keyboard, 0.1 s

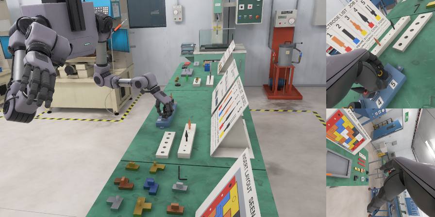R -350 223 646, -28 82 -50, 69 -19 -70, 96, tips 15 -12 123, 26 105 124, 5 106 125, -16 106 122, -40 102 103. L -30 602 1389, -1 100 0, -85 -1 53, 34, tips 14 -23 124, 23 -73 125, 5 -72 125, -11 -40 62, -27 -38 57. Base. Camera 666, -2 38 93, 100 6 0

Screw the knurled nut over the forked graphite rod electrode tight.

L> q7 x6 thumb 0 -3 0 index 0 3 0 middle 0 3 0
